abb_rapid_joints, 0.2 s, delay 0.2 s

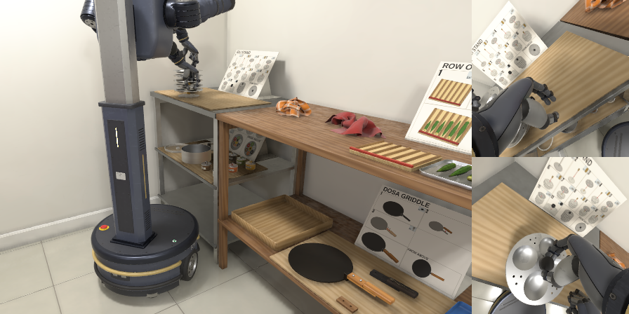R joints 105 15 -112 103 81 -85 132, 494 -36 1033, -14 15 -98, 70 -69 -21, 26, tips 15 26 124, 24 68 125, 7 66 125, -10 43 56, -22 42 51. L joints 57 8 -94 120 24 -84 66, 323 -127 937, 0 0 -100, -73 68 0, 22, tips 15 -28 124, 23 -65 126, 6 -65 125, -10 -40 66, -21 -39 59. Torso joints 773. Base. Camera -1332 -841 1168, 91 26 -33, 28 -96 2
T_ROB_R: MoveAbsJ [105.3,14.8,-112.4,102.9,81.3,-85.2,132.5], vmax, fine, tool0;
T_ROB_R: g_MoveTo 26.0;
T_ROB_R: Set_thumb [14.8,26.2,124.0];
T_ROB_R: Set_index [23.6,68.0,125.1];
T_ROB_R: Set_middle [6.6,66.3,124.9];
T_ROB_R: Set_ring [-10.4,43.2,56.1];
T_ROB_R: Set_little [-21.8,41.6,51.1];
T_ROB_L: MoveAbsJ [57.2,7.9,-93.5,119.5,23.6,-83.7,66.2], vmax, fine, tool0;
T_ROB_L: g_MoveTo 21.6;
T_ROB_L: Set_thumb [14.9,-28.4,124.4];
T_ROB_L: Set_index [23.3,-65.1,125.9];
T_ROB_L: Set_middle [5.9,-64.7,125.4];
T_ROB_L: Set_ring [-9.9,-39.8,65.7];
T_ROB_L: Set_little [-21.2,-38.9,59.4];
Set_torso [773.0];
Set_base [0.0,0.0,0.0];

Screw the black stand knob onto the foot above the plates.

T_ROB_R: MoveAbsJ [103.5,9.0,-111.7,91.6,97.0,-94.7,165.2], vmax, fine, tool0;
T_ROB_R: g_MoveTo 11.1;
T_ROB_R: Set_thumb [18.6,51.2,115.9];
T_ROB_R: Set_index [21.7,54.2,121.2];
T_ROB_R: Set_middle [5.8,57.7,122.0];
T_ROB_R: Set_ring [-10.6,43.5,56.0];
T_ROB_R: Set_little [-21.2,40.8,51.6];
T_ROB_L: MoveAbsJ [57.3,7.8,-93.4,119.5,23.7,-83.8,66.2], vmax, fine, tool0;
T_ROB_L: g_MoveTo 21.8;
T_ROB_L: Set_thumb [14.9,-28.5,124.6];
T_ROB_L: Set_index [23.3,-65.6,125.8];
T_ROB_L: Set_middle [6.4,-64.9,125.7];
T_ROB_L: Set_little [-21.0,-38.9,59.5];
